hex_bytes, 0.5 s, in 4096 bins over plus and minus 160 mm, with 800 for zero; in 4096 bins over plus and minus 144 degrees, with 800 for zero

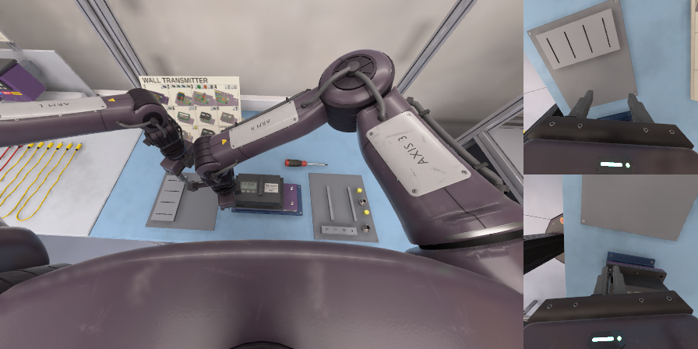R -110 593 226, 0 100 0, -20 0 98, 8. L -261 557 325, 1 100 0, 41 0 91, 64. Base. Head 0 60. Camera 691, 0 87 49, 100 0 0

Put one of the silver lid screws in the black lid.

7DF7E888D800800800FFF8008008008008008006AB800800800800800
